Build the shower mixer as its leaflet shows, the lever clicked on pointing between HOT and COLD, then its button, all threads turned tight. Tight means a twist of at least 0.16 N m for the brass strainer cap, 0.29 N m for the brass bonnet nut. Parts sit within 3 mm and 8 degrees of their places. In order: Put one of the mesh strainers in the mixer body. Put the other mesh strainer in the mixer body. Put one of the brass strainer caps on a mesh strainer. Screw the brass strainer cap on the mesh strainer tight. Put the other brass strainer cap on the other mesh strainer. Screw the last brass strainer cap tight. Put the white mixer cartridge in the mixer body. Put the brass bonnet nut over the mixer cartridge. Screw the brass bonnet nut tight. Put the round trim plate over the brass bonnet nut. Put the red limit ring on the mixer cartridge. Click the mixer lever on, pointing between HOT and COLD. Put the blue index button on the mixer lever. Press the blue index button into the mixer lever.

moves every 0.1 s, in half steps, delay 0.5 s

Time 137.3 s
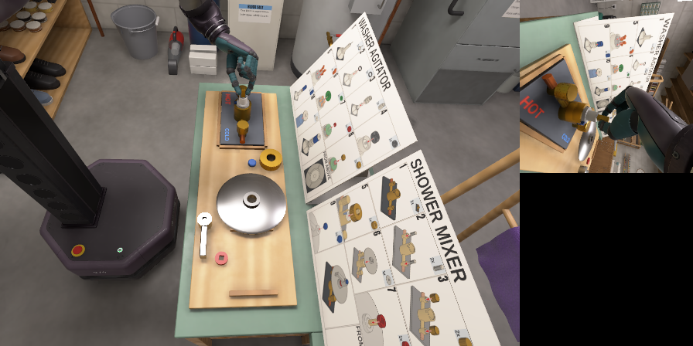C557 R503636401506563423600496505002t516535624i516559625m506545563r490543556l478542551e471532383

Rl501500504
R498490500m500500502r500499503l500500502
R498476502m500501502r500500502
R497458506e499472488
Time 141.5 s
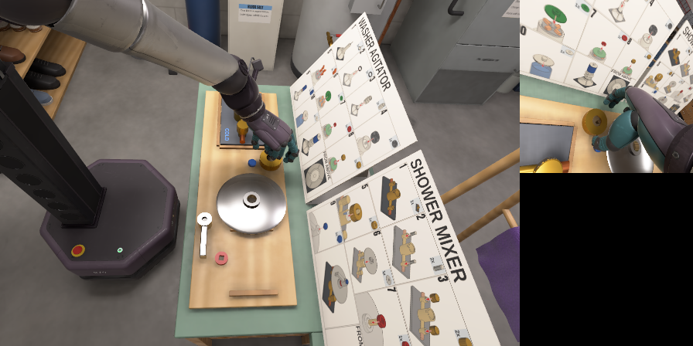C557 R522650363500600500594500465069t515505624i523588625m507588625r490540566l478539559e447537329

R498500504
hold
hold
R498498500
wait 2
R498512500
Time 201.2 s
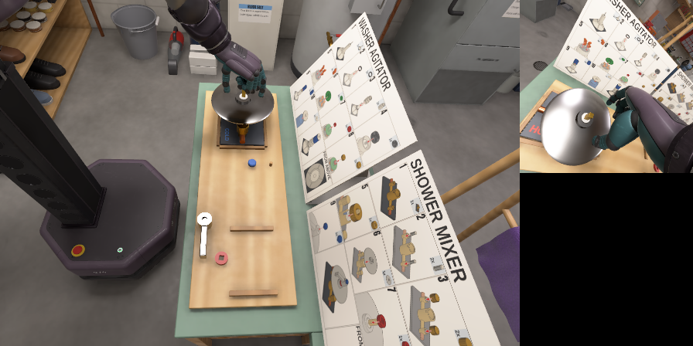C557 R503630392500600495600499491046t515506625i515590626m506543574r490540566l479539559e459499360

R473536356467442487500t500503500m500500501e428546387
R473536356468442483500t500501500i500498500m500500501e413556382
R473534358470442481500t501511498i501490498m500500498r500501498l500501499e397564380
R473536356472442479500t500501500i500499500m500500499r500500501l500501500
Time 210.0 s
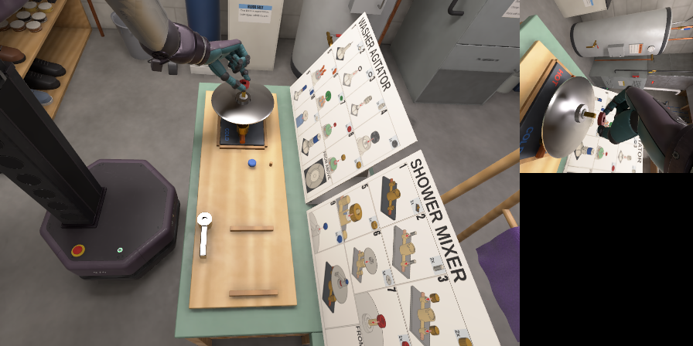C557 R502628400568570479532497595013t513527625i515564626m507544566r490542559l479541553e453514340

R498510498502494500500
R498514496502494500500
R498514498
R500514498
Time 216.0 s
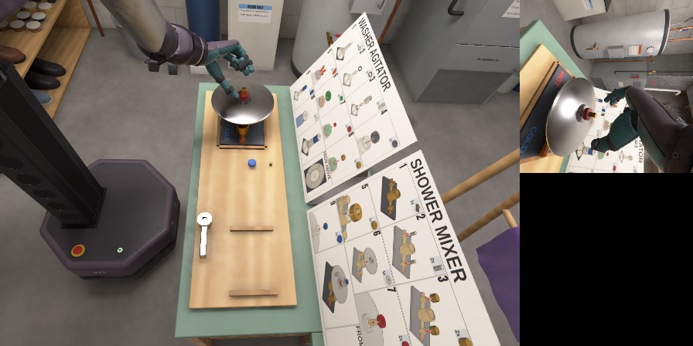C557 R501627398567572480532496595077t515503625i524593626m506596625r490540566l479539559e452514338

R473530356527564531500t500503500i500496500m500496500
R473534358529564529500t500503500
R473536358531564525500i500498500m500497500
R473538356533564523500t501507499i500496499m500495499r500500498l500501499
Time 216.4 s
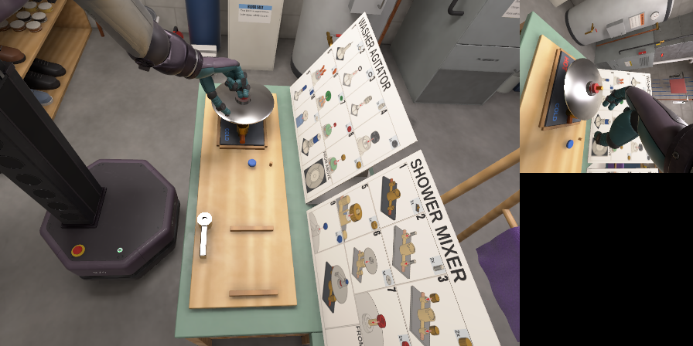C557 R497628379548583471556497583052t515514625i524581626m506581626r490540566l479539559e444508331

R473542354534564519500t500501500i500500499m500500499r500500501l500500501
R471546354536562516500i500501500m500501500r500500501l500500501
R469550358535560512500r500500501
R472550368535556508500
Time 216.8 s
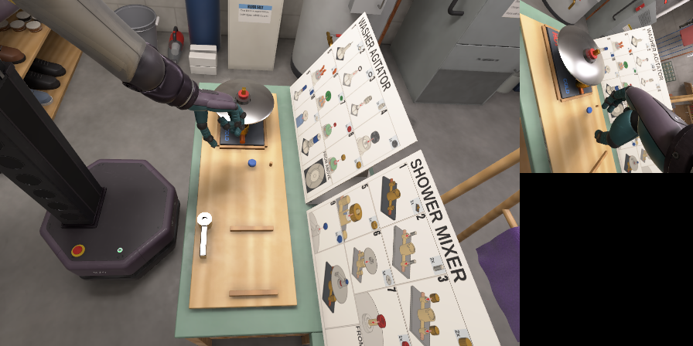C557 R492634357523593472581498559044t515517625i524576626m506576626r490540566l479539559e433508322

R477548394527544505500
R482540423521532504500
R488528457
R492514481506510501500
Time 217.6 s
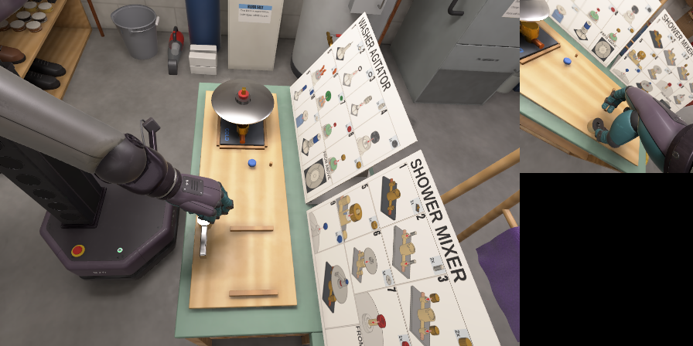C557 R484648319500600499600500506042t515519624i524575625m506575625r490540566l479539560e408523306

hold
hold
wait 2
R500512504
R498526504498500498500
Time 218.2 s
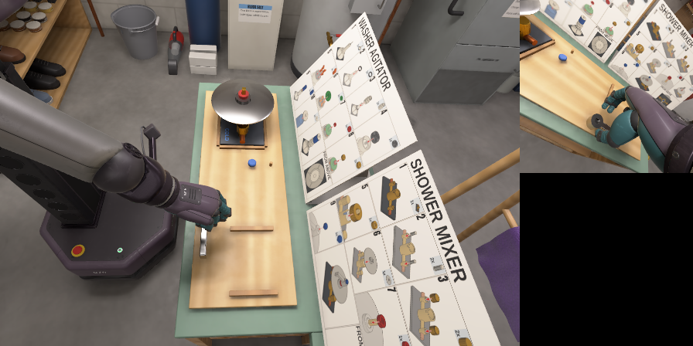C557 R484649318500600501600500503042t515519624i524575625m506575625r490540566l479539560e406526306

R498536504
R498536502
R498532500
R498528502
R498520502
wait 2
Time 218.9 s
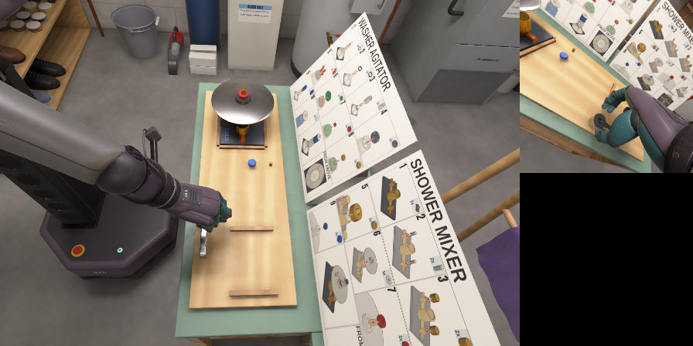C557 R484652318500600500600500503042t515519624i524575625m506575625r490540566l479539560e406529305

hold
hold
Rt500506500i500495500m500495500
hold
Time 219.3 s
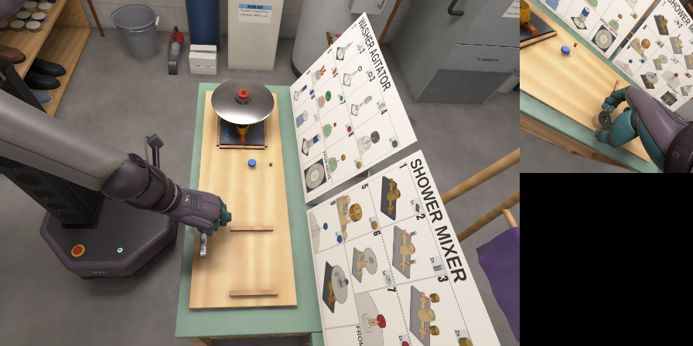C557 R484657318500600500600500503042t515519624i524575625m506575625r490540566l479539560e406534305

Ri500495500m500495500
Rt500505500i500495500m500495500
Rt500499500i500495500m500495500
Rt500499500i500495500m500495500
Rt500501500i500499500m500499500
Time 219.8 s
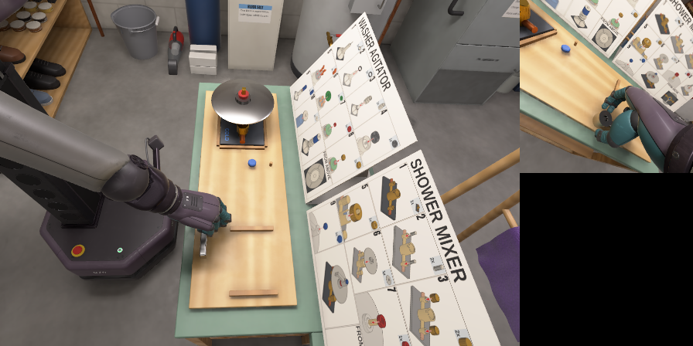C557 R484658318500600500600500503040t515520625i524574625m506574625r490540566l479539560e406534305

Rt502518496i499495499m500495498r500500498l500501499
Rt503532489i498488496m499489495r500500497l501500497
Rt505540483i497482494m499482492r500500497l501500497
Rt504536484i497480493m499482491r500500497l501501497
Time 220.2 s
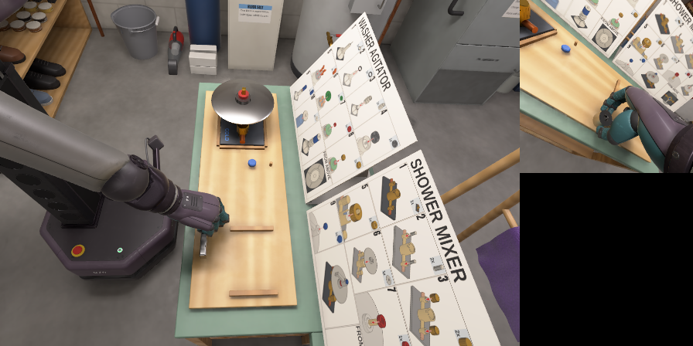C557 R484658318500600500600500503028t515525625i524568625m506567625r490540566l479539560e406534305

Rt504536484i497478492m500481491r500500497l501501497
Rr500500497
Rr500500497l500500498
hold
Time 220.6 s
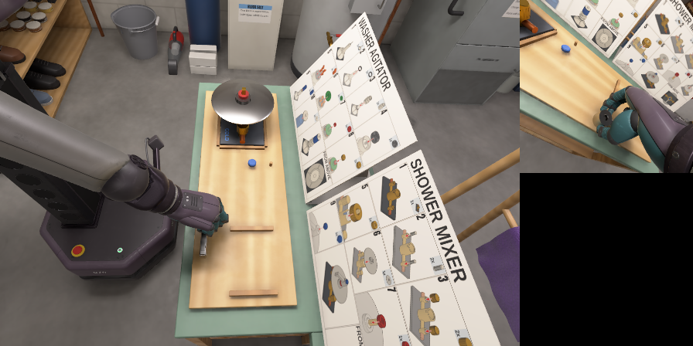C557 R484658318500600500600500503024t515528624i524567626m506565625r490540565l479539559e406534305

Ri497479493r500501497l500500498
hold
R498496504
R501482512500504500500r499501499l500501499
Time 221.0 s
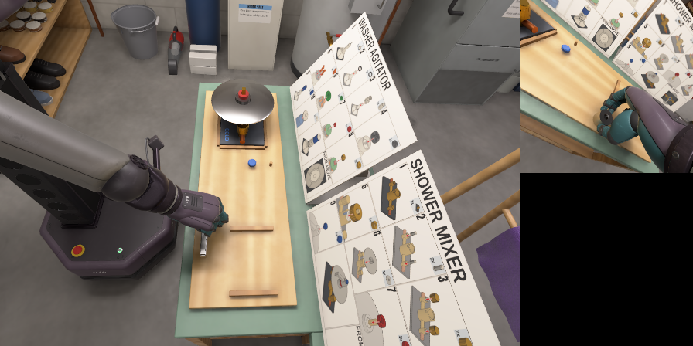C557 R484658318500600500600500503023t515528624i524567625m507565625r490540561l479540555e406534305

R505468528500510500500
R514452555500526500500e565432523
R519444583500542500500r500501499l500501499e592418539
R523440608500554500500e616418556
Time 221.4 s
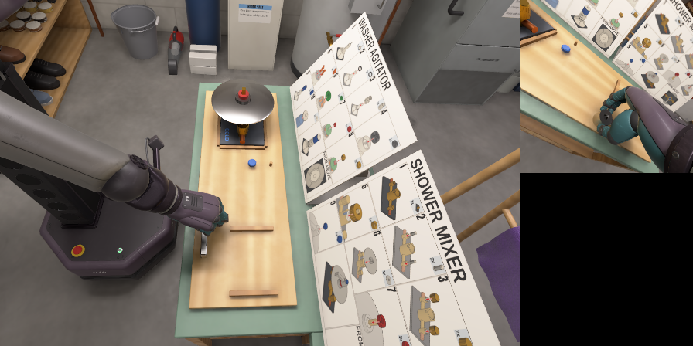C557 R484658318500600500600500503023t515528624i524567625m507565625r490541557l479540552e406534305

R524440620498564502500e628426571
R525442624498568502500e629440581
R523444626498570502500e621458586
R523446626498572502500e614472589
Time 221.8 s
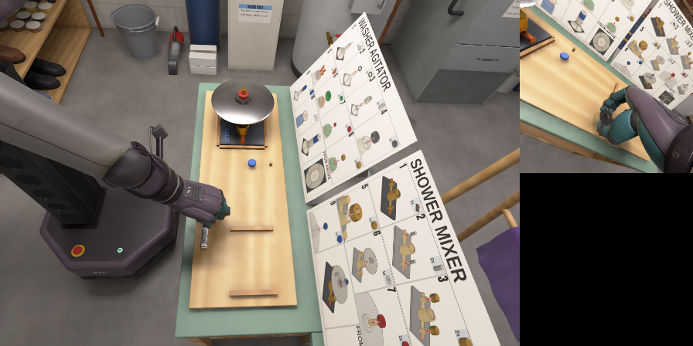C557 R485653323501600500600499496023t515528624i524567625m507565625r490542557l478541552e410529306

R523448626498572502500e604488588
R523448626498572502500
R523452628498572502500
R525452630498572500500e586520592
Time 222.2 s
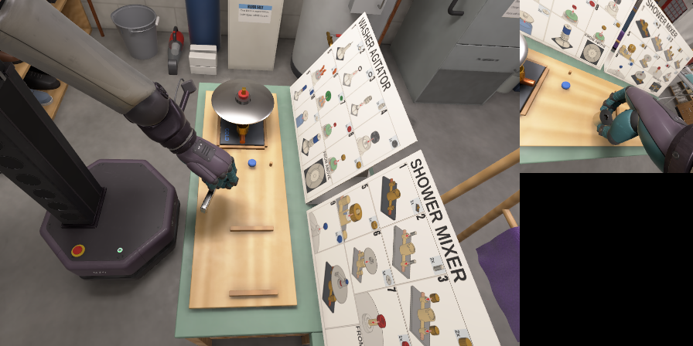C557 R490644341501600500593500464023t515528624i524567625m507565625r490542556l478542551e427518315

R526454632500572500500
R526454634500572500500
R528456634500570502500
R526462632500568502500
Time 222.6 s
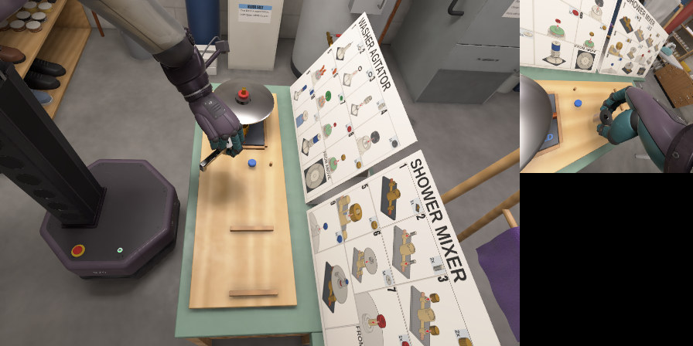C557 R494637359500600500573500432023t515528624i524567625m507565625r490542556l478542551e443515328

R525468624500562502500e555542601
R518482601500550502500
R514492573500536500500
R507500544500522500500
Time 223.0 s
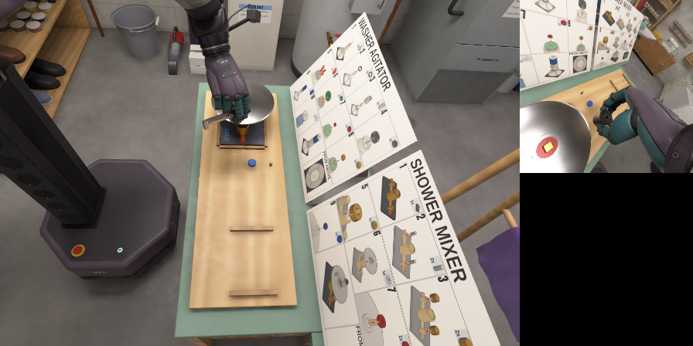C557 R498630379501600499542499409023t515528624i524567625m507565625r490542556l478542551e456518342

hold
hold
hold
hold
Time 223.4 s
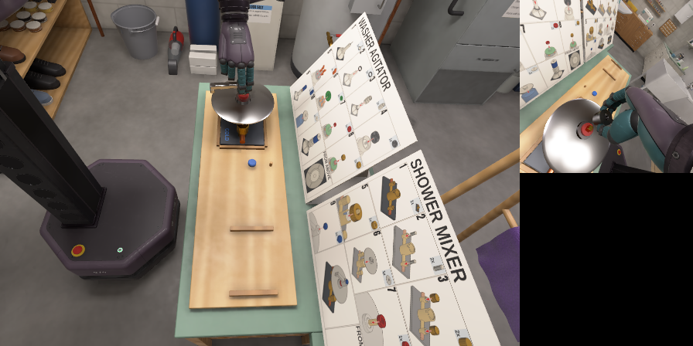C557 R502625397499600499512499401023t515528624i524567625m507565625r490542556l478542551e465523358

hold
hold
R498498496
hold
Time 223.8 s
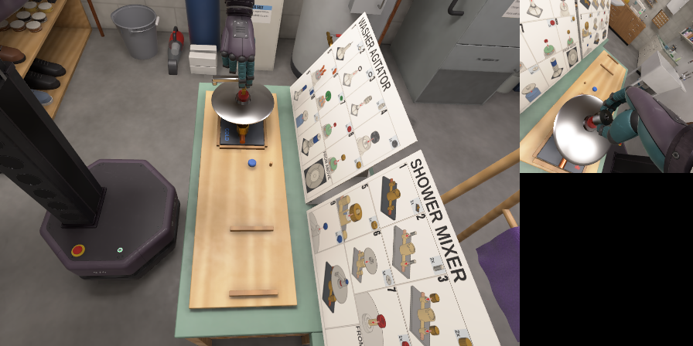C557 R503626401500600499505499400023t515528624i524567625m507565625r490542556l478542551e467526363

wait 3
R498502498498500502500t505536484i497479492r500501500
R498508500494500505500
R496512500
R496514500
R498516498
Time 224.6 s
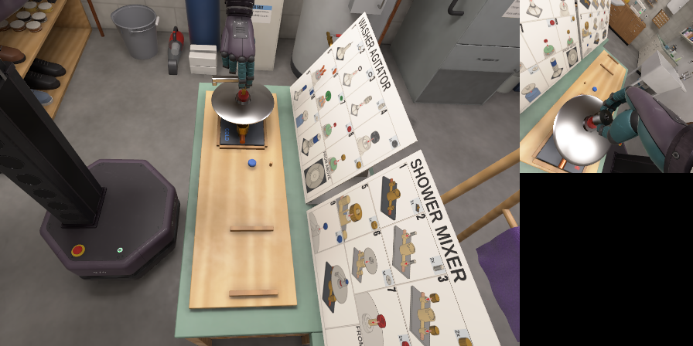C557 R503626401500600499505499400023t515528624i524567625m507565625r490542556l478542551e467526362

R498518498
R498522498
R498524498
R498518500
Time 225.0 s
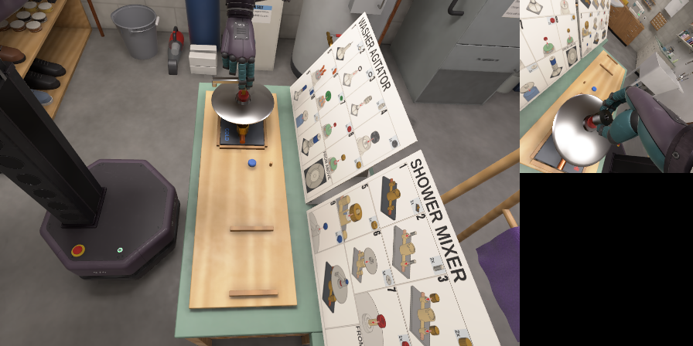C557 R503627401498600497505497400023t515528624i525566625m507565625r490543556l478542551e467527364

R498510500
Rt506537484
hold
hold
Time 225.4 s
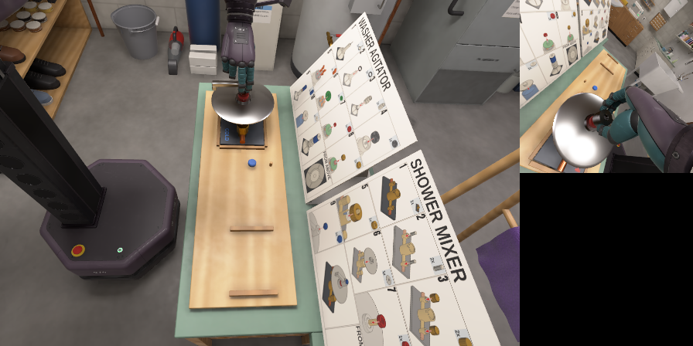C557 R502630401497600497505497400023t515528624i525566625m507565625r490543556l478542551e468529365

R500502498
R500506498500502500500
R500512498
R498514500
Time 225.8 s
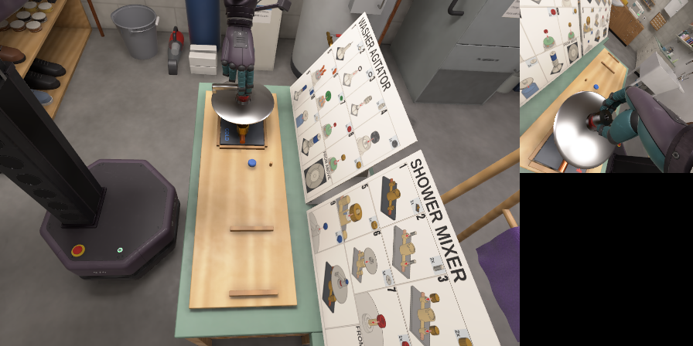C557 R502632401497600497505497400023t516528624i525566625m507565625r490543556l478542551e468530366

R498518500
R498522500
hold
Rt504537483i496481493m498482492
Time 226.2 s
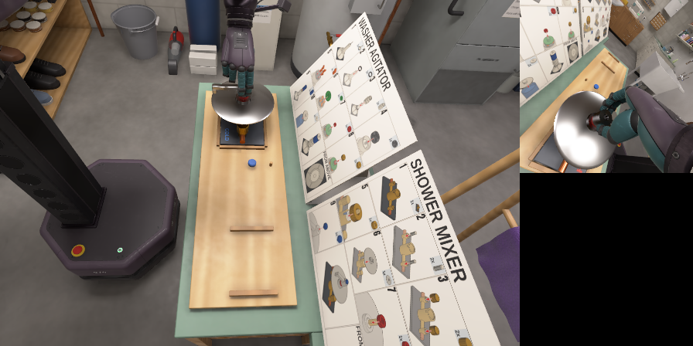C557 R503633401497600497505497400023t516528624i525566625m507565625r490543556l478542551e468531366

hold
hold
hold
R496510498
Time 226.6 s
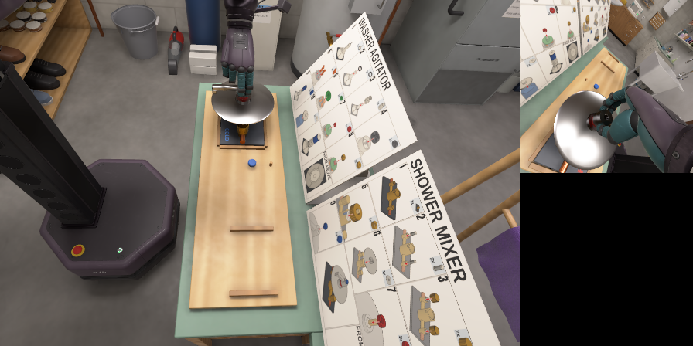C557 R503633401498600496504496400022t515528624i525566625m507565625r490543556l478542551e468531366

R496502498
R496494498
R496490498
R496490498
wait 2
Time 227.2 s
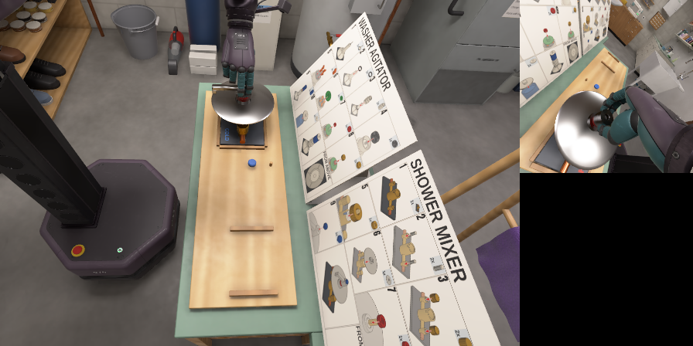C557 R503633401498600496504497400022t514529624i524566625m506565625r490543556l478542551e468532366

hold
Rt502520494i498490498m500491497
Rt499500500i500499500m500499500
Rt500498500i500502500m500502500
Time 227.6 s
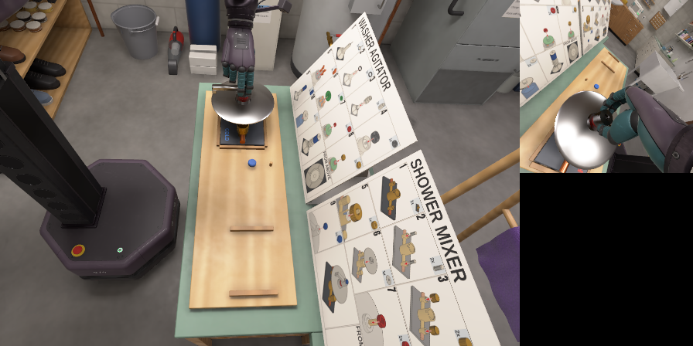C557 R503633401497600497504497400022t514528624i524566625m506565625r490543556l478542551e468531366

Rt500496499i500504499m500504499
Rt500490499i500510499m500510499r500499502l500499501
Ri499510500r500500504l501497503
Rt500494500i499504500r500499504l500499504
Rt501499501r500497504l500499503
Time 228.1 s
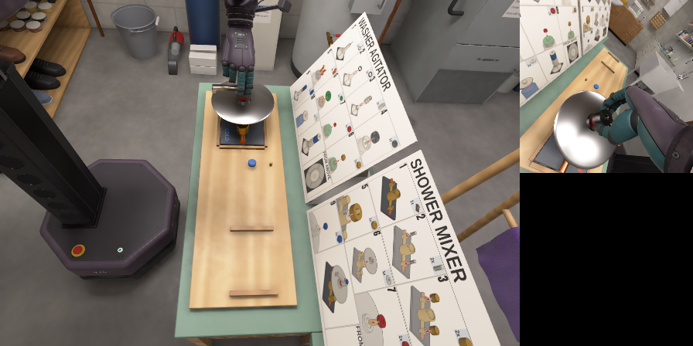C557 R503633401497600497504497400025t515527624i524568626m506566626r490543556l478542551e468531366

Ri500498500m500500501r500497504l500501504
Rr500498504l501499504
R498494500r500500502l501499504
R498484500r500500502
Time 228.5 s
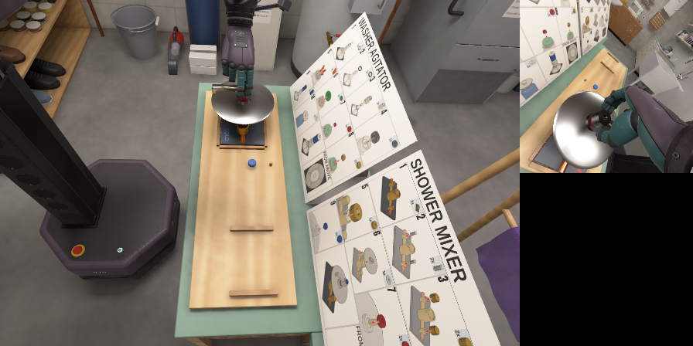C557 R502632401497600497504497400042t514518623i524577625m506574625r490542558l478540552e468530366

R498472500
R498462498r500501501e497484492
R498462498r500501501
R498474498
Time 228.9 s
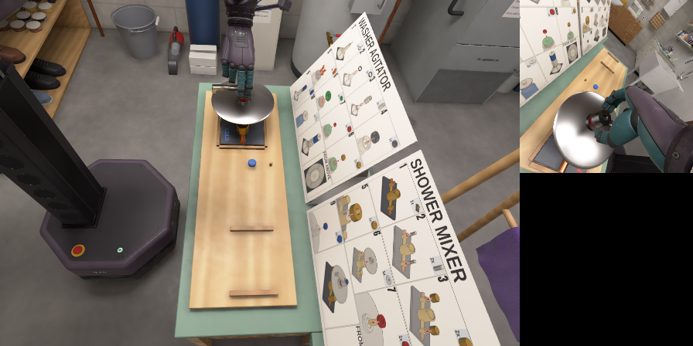C557 R502632401497600497504497400044t515517624i524576625m506576626r490539563l478540557e468530366

hold
hold
hold
hold
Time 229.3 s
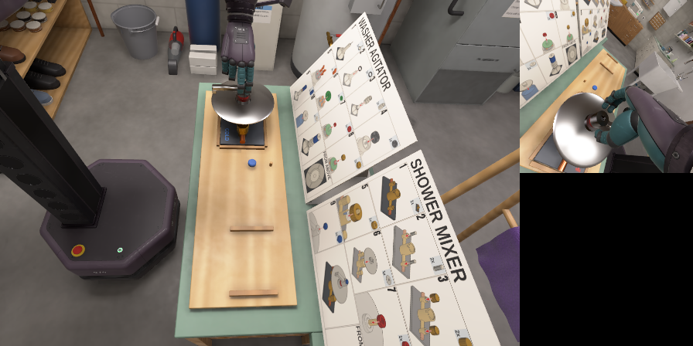C557 R503629401498600497504497400044t515517624i524576625m506576626r490540565l479539559e468528365

Ri500501500m500499499
Rt500493501i499509502m500490495
Rt500483501i496519501m499477480
Rt500475499i495524499m500471462
